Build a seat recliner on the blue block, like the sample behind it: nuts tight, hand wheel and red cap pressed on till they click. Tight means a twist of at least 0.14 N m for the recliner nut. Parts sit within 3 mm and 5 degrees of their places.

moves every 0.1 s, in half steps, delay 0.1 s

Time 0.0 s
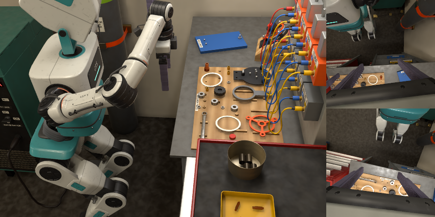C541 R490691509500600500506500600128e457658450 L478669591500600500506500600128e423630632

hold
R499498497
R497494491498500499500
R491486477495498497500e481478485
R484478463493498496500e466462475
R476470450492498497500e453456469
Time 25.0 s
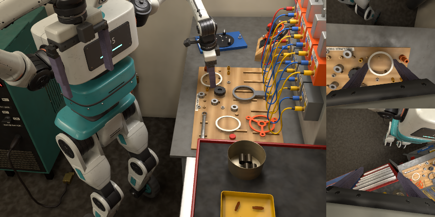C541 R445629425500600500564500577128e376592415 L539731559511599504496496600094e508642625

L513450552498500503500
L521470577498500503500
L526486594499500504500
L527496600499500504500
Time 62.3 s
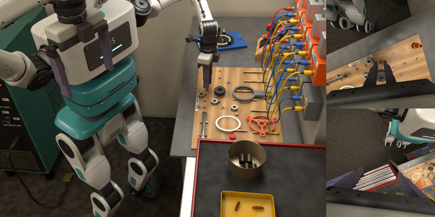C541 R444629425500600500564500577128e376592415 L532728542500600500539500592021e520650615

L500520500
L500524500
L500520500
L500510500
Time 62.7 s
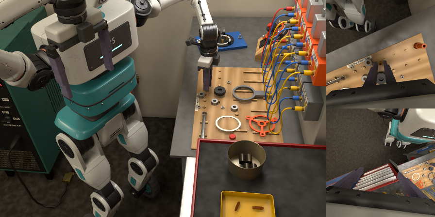C541 R444629425500600500564500577128e376592415 L532733542500600500539500592021e520651615

hold
hold
L500500500500500500478
hold
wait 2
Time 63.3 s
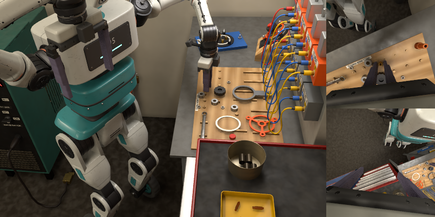C541 R444629425500600500564500577128e376592415 L532733542500600500539500592018e520651615

hold
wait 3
L503476507
L505450518
L508442542
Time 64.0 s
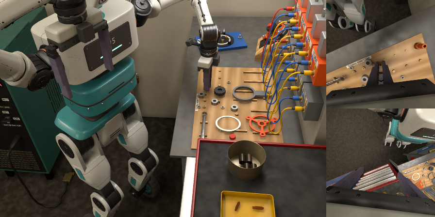C541 R445629425500600500564500577128e376592415 L532731543500600500539500592012e520650615

L515446568500498500500
L518462584e426456554
L521478591e424460546
L523492595e424460538
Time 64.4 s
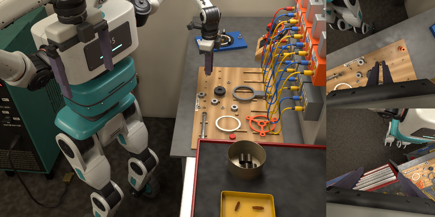C541 R444629425500600500564500577128e376591415 L535720556500600500538500592012e507641625

L523498599e428464529
L523500599e435472522
L524500598e443478517
L524500598
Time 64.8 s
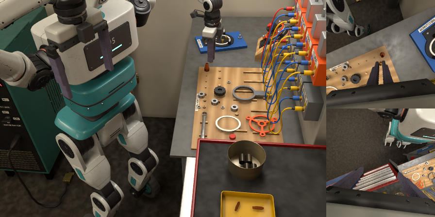C541 R444629425500600500564500577128e376592415 L540719578500600499538501592012e491633632

L523500599
L522500596
L522500596503498499500
L524500598e479502506
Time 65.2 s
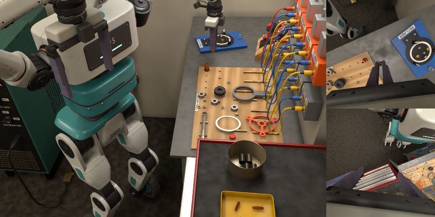C541 R444629425500600500564500577128e376592415 L545719602500600499538501593012e480629634

L524500598
L524502598
L522506596
L521514591
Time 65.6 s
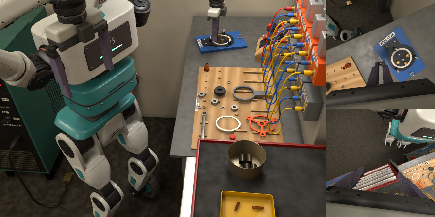C541 R444629425500600500564500577128e376592415 L549719622500600500537500593012e479630634

L518520582
L514526555
L507528529501498498500
L503518509
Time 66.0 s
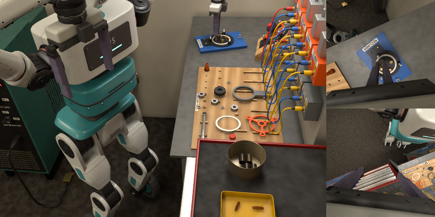C541 R444629425500600500564500577128e376592415 L553723639500600500537500593012e482633634

hold
L500500500
hold
hold
hold
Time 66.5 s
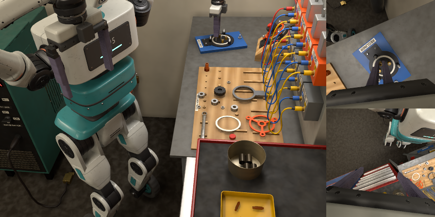C541 R444629425500600500564500577128e376592415 L553726640500600500536500593012e482634634

hold
L500502500
L500504500
L501508498
L500510500
L500512500
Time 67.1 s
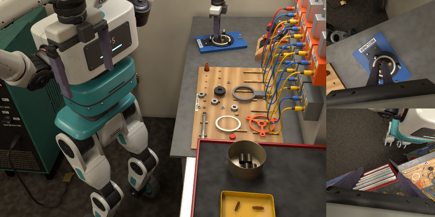C541 R444629425500600500564500577128e376592415 L553727640500600500536500593012e482634634

L500512500
L500510500
L500510500
L500510500
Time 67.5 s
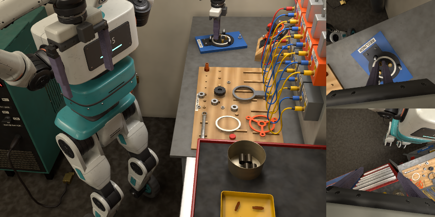C541 R444629425500600500564500577128e376592415 L553729640500600500536500593012e483635634

L500508500
hold
hold
L500502500
hold
hold
hold
L500500500
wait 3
L500500500500500500510
hold
hold
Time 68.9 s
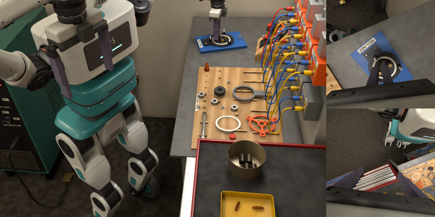C541 R444629425500600500564500577128e376592415 L553730640500600500536500593012e483635634

hold
hold
hold
L499480494
L498460482500500500514
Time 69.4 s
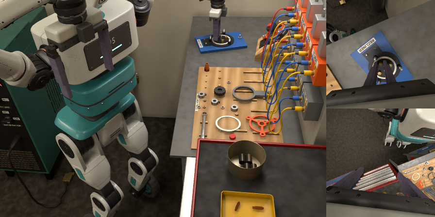C541 R444629425500600500564500577128e376592415 L553730640500600500536500593022e483634634

L493458450
L487468419500498500500
L486482402
L485494396
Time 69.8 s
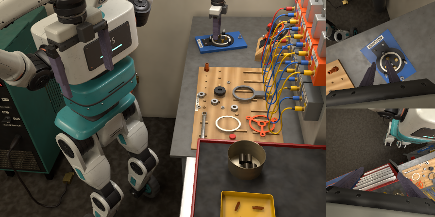C541 R444629425500600500564500577128e376592415 L552722629501600500536499593036e480631634

L486500395499498502500
L484500394e522504496
L484500394e528508494
L486500395e532514495
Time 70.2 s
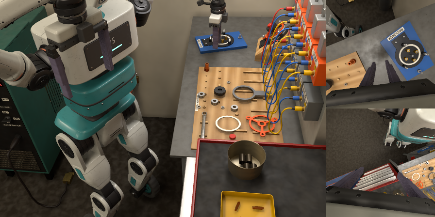C541 R444629425500600500564500577128e376592415 L548721603500600501535499594036e485630633

L483500395497498501500
L484500394
L483500395499498502500
L483500395
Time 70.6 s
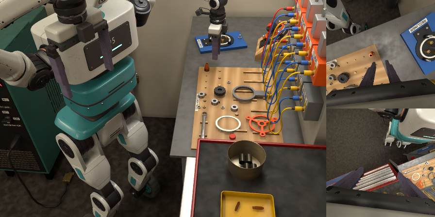C541 R444629425500600500564500577128e376591415 L546721582501600500534500594036e492633631

L486502395
L486502395500498500500
L485500396
L483500395
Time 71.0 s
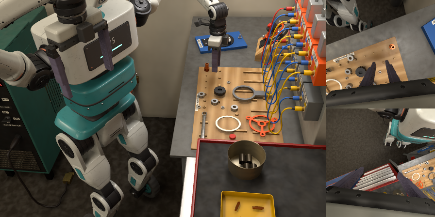C541 R444629425500600500564500577128e376591415 L543721559500600501533499595036e509641624

L484502394
L486506395497498501500
L485514399
L488520410498498499500e548538421
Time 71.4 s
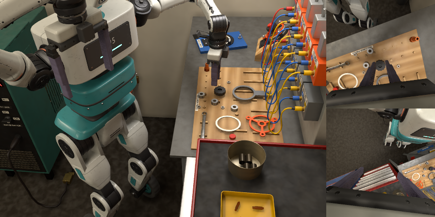C541 R444629425500600500564500577128e376591415 L540722535500600500532500595036e525654609

L491526438
L496528466
L497520486
hold
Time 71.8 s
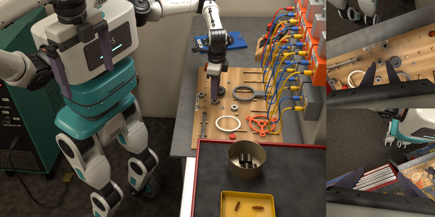C541 R444629424500600500564500577128e376591415 L538727521500600500531500595036e533661596

L499500502500500500500
L499500502
hold
hold
L500514500
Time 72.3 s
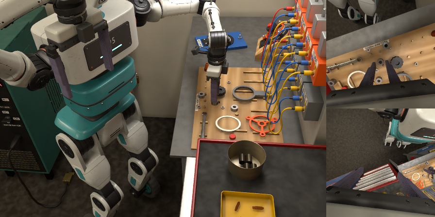C541 R444629425500600500564500577128e376591415 L538728520500600500531500595036e533661595

L500528500
L500530500
L500526500
L500516500
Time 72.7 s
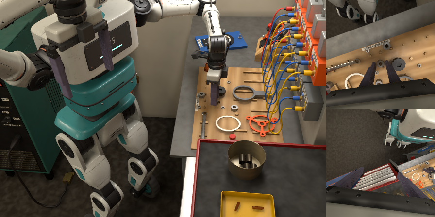C541 R444629425500600500564500577128e376591415 L538733520500600500531500595036e533663595

hold
hold
L499500502500500500479
hold
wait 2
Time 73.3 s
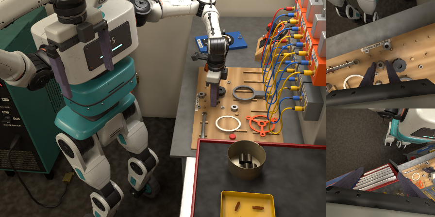C541 R444629425500600500564500577128e376591415 L537735521500600500531500595036e533663595

hold
hold
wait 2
L502472501500504500500
L503444509500510500500
